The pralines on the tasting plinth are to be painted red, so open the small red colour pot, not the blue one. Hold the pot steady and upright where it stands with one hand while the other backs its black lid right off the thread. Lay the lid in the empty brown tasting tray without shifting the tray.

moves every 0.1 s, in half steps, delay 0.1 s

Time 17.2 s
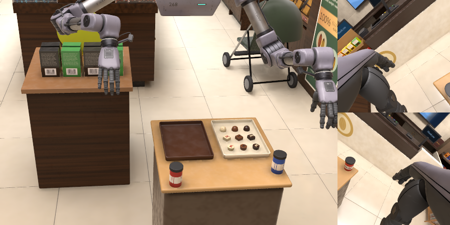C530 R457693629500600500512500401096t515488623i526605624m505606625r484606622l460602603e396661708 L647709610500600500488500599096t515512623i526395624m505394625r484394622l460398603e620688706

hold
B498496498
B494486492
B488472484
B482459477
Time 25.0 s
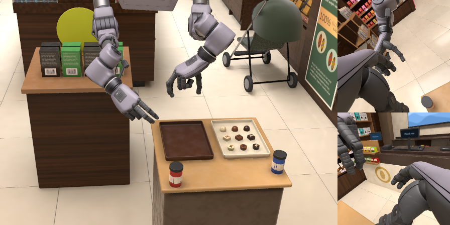C530 R494693580573567518531491405071t515504625i524590626m505590625r489540566l473537560e444656675 L520675587501600501599499516077t515499625i525407626m505407625r489460566l473463560e536644664

R535496511525510463500 L486492500499508501500
R520500506515508478500 L492494500
L496498498
hold
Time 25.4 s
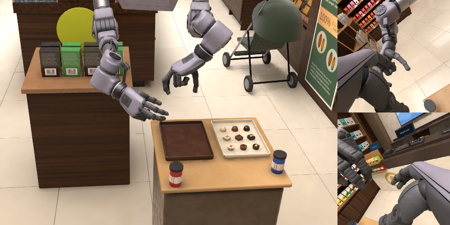C530 R501691582588544521523500403071t515504625i524590626m505590625r489540566l473537560e444657676 L518674587500600500599500511077t515499625i525407626m505407625r489460566l473463560e535641664

R500500500500500500500
hold
hold
R500502500
R500506500e499502499 L500504500
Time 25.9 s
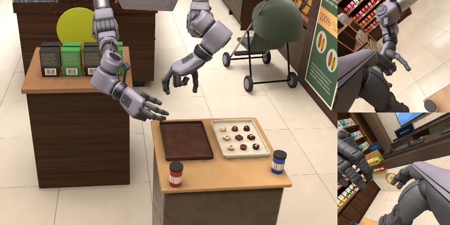C530 R501691582588544521523500403071t515504625i524590626m505590625r489540566l473537560e444657676 L518674587499600500599501511077t515499625i525407626m505407625r489460566l473463560e535641664

R500514500e499510499 L500514500e500514500
R499522499e499522499 L501524501e500524500
R499530499e499532499 L501530501e500532500
R500538500e499536499 L500536500e500538500
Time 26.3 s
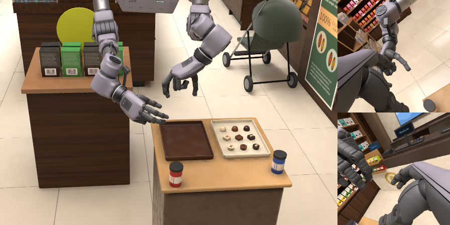C530 R501695582588544521523500403071t515504625i524590626m505590625r489540566l473537560e444660676 L518678587500600500599500511077t515499625i525407626m505407625r489460566l473463560e535644664

R500546500e497534497 L500544500e499542501
R500550500e497532494 L500552500e499544501
R500544500e499534496 L500546500e499542501
R500538500e499536499 L500538500e499538499
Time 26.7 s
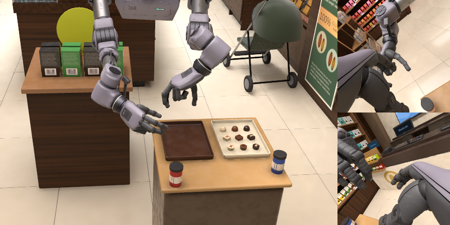C530 R501705582588543521523500403071t515504625i524590626m505590625r489540566l473537560e444667675 L518688587499600500599500511076t515499625i525407626m505407625r489460566l473463560e535653664

R500536500e500536500 L500534500e499536499
R500536500e500540500 L500534500e499536499
R500538500e500538500 L500538500e499538499
R500538500e499536499 L500538500e499538499
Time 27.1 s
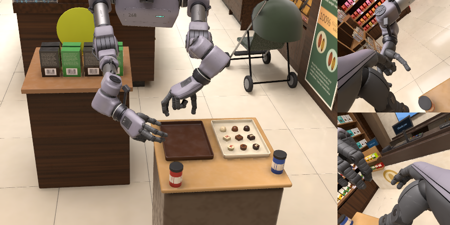C530 R501713582588544521523500403071t515504625i524590626m505590625r489540566l473537560e444675675 L518696587500600500599500511077t515499625i525407626m505407625r489460566l473463560e535661664

R500538500e499536499 L500538500e499538499
R500538500e500538500 L500536500e499538499
R500538500e500540500 L500536500e499538499
R500536500e500540500 L500536500e499538499
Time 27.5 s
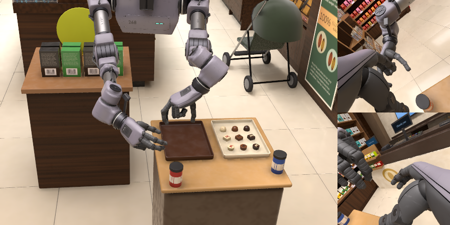C530 R501722582588544521523500403071t515504625i524590626m505590625r489540566l473537560e444683675 L518704587500600500599500511077t515499625i525407626m505407625r489460566l473463560e535669664

R500536500e500538500 L500538500e499538499
R500536500e500536500 L500538500e499536499
R500538500e499536499 L500536500e499536499
R500538500e500538500 L500536500e499538499
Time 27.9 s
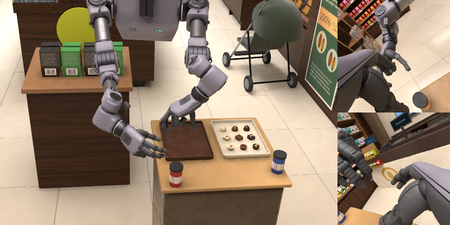C530 R501730582588544521523500403071t515504625i524590626m505590625r489540566l473537560e444692675 L518713587499600500599500511076t515499625i525407626m505407625r489460566l473463560e535678664

R500538500e499538499 L500538500e500540500
R500538500e500538500 L500538500e499538499
R500538500e500538500 L500540500e499538499
R500536500e500538500 L500536500e499538499
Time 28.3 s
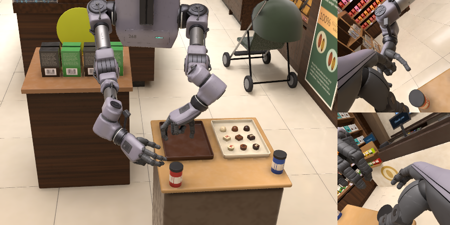C530 R501738582588544521523500403071t515504625i524590626m505590625r489540566l473537560e444700675 L518721587499600500599500511077t515499625i525407626m505407625r489460566l473463560e535686664

R500536500e500538500 L500536500e499538499
R500538500e500540500 L500536500e499538499
R500538500e500540500 L500538500e499538499
R500540500e499538499 L500540500e500540500
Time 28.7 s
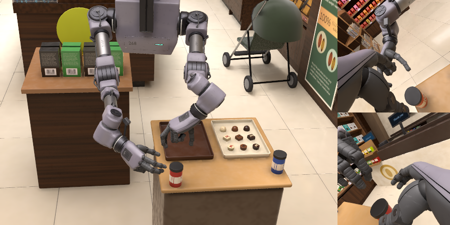C530 R501746582588544521523500403071t515504625i524590626m505590625r489540566l473537560e444709675 L518729587500600500599500511077t515499625i525407626m505407625r489460566l473463560e535694664

R500538500e500538500 L500540500e500540500
R500536500e500538500 L500536500e499538499
R500534500e501540501 L500532500e499536499
R500528500e503546503 L500528500e499534499
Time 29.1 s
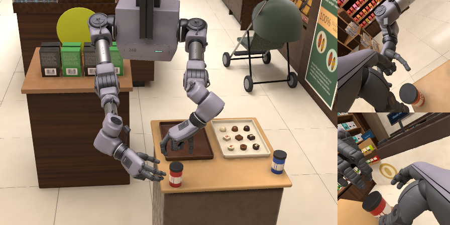C530 R501755582588544521523500403071t515504625i524590626m505590625r489540566l473537560e444717675 L518737587499600500599500511077t515499625i525407626m505407625r489460566l473463560e535703664

R500520500e503538503 L500520500e499526499
R500510500e501518501 L500510500e499512499
Re500504500
hold
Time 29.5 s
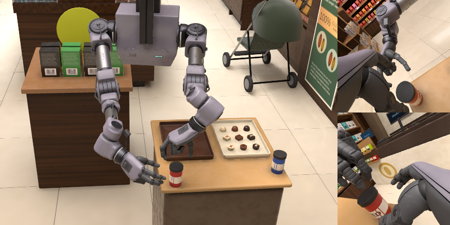C530 R501758582588544521523500403071t515504625i524590626m505590625r489540566l473537560e444724676 L518741587499600500599500511077t515499625i525407626m505407625r489460566l473463560e535708664

hold
R517508506m500498500 L499516499m500502500
R534514510500502500500t500503500i500496500m500495500 L499530499t500497500i500504500m500505500
R546518514500504500500 L497538500500502497500m500505500
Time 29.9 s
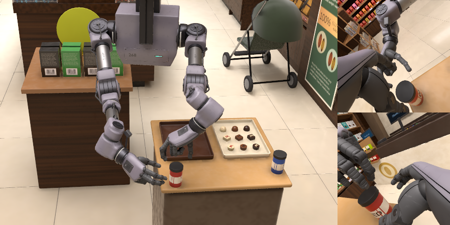C530 R504759583588544520523500403070t515504625i524590626m505589625r489540566l473537560e445724676 L518743586499600500599501511076t515499625i525407626m505409625r489460566l473463560e535708664

R549518514500506500500t500503500i500496500m500495500 L497540500t500497500i500504500m500505500
R546516511500506500500t500503500i500496500m500495500 L497538500500502500500t500497500i500504500m500505500
R536514510500506500500t500503500i500496500m500495500 L500532500500502500500t500497500i500504500m500505500
R527508505t500503500i500496500m500495500 L501522499499502499500t500497500i500504500m500505500
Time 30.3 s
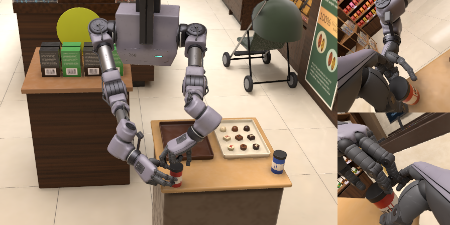C530 R514763585588544517519500402060t515508625i524584626m505582625r489540566l473537560e451728680 L517751586500600500600500510066t515495625i524413626m505415625r489460566l473463560e534710664

R517506503500502500500t500503500i500495500m500495500 L500514500t500497500i500504500m500505500
Rt500503500i500495500m500495500 L499506499t500497500i500504500m500505500
R501502501t499504500i500495500m500495500 Lt500496500i500504500m500505500
R500500500500498500500t499504500i500495500m500495500 L500500500500498500500t500496500i500505500m500505500
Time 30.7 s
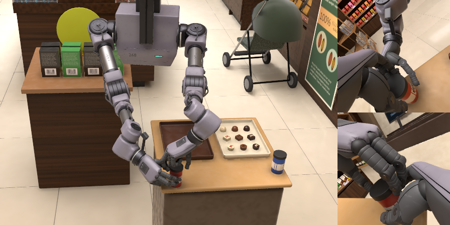C530 R517764586589543516517500402051t516511625i523578626m505576625r489540566l473537560e454728681 L517754586501600500600499509057t515492625i524418626m505422625r489460566l473463560e534711664

Rt500504500i499494500m500495500 Lt500496500i500505500m500505500
R499500499500498500500t500504500i499494500m500495500 L500502500500498500500t500496500i500505500m500505500
R500500500500498500500t500500499i499494500m500499500 L500500500500498500500t500496500i499506500m500499500
Rt500506499i500497499m500497499 Lt500499500i500501500m500501500
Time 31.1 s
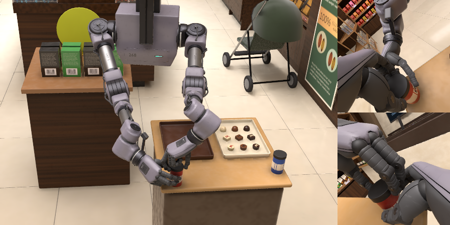C530 R517764586588543517519500402043t515513625i523572626m505571626r489540566l473537560e453727680 L517754586501600500599499510048t516488625i523423626m505426626r489460566l473463560e534711665

Rt501519497i499492498m500492497r500500498l500500498 Lt500487498i500506499m500506498r500500499l500500499
Rt502530493i499487496m500487495r500500497 Lt501475495i499512497m500512496r500500497l500500497
Rt503533492i499485496m500485495r500500497l500500497 Lt502468492i499517496m500516494
Rt503533492i499484496m500484495r500500497 Lt502470493m500515495r500500497l500500497
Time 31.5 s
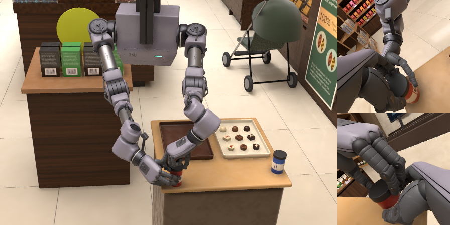C530 R517764586588543517519500402040t515516624i523570625m505570625r489540564l473537558e453726680 L517754586501600500599499511045t515485624i523424625m505427625r489460564l473463558e534712665

Rr500500497l500500498 Lt502469492i498519496m500517495r500500497l500500498
Rr500500497l500500498 L501500499500486500500l500500498
Rt503533491r500500497l500500498 L501500499500460500500r500500497l500500498
L501502501500434500500
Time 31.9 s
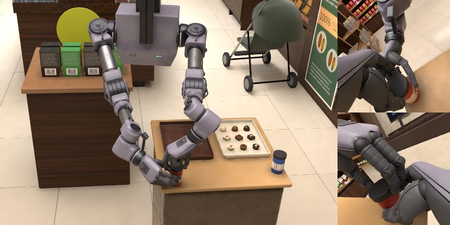C530 R517763586588544517519500402039t514516624i523571626m505570625r489540560l473537555e453726680 L517754586501600500598499519044t514484624i523424625m505427625r489460561l473463555e534714665

Rt504531492i499483495m500483493r500501497l500501498 L504502502500414500500t506469492r500499497l500499498
L506500500500404500500
L504500499500400500500t510468492i499517496m500518494r500499498l500499498
Ri499482495r500501499l500501498 L503500500500402500500
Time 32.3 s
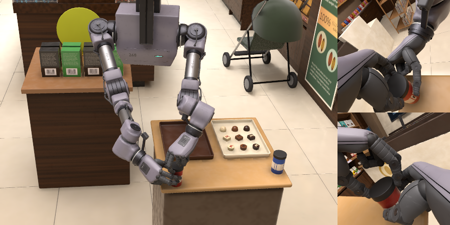C530 R517763586588544518520500402039t514517624i523571626m505571625r488541557l473538553e453726679 L518754586500600501567499574044t513485624i523425625m505427625r488459557l473462553e530733675

L501500501500400500500
L501500501500400497500t503468492m500516495r500498499l500499499
R499500499 L500502503500402497500
Ri499484495m500484494r500501499l500501499 L500502503501402499500
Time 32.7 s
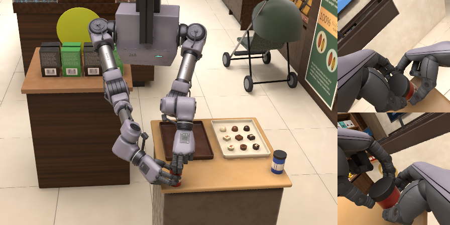C530 R517764586588544517519500402039t515517624i523570625m505570625r488542556l473539551e453726680 L518753587500600501498499600044t517485624i523425625m505428625r488458556l472461551e517740682

L499500501501404499500
L500500500500402497500
L499500501500402497500
L500500503499404499500
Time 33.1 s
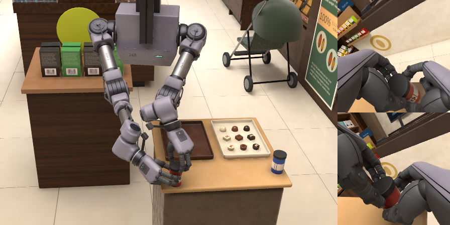C530 R517764586588544517519500402039t515517624i523570625m505570625r488543555l472540550e453726679 L518753587499600501431499572044t516486624i523425625m505429625r488457556l472461551e507734682

L500502500500408500500
L500500500500422500500
L503500500501458499500
hold
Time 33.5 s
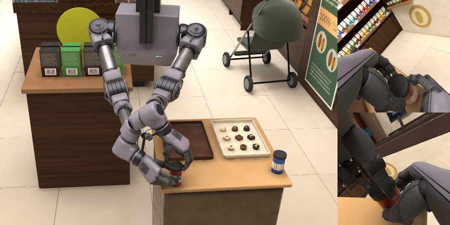C530 R517764586588544517519500402039t515517624i523570625m505570625r488543555l472540550e453726679 L518753587500600500402500520044t515486624i523425625m505429625r488457556l472461551e506718673

hold
hold
L500500500500500500500
hold
hold
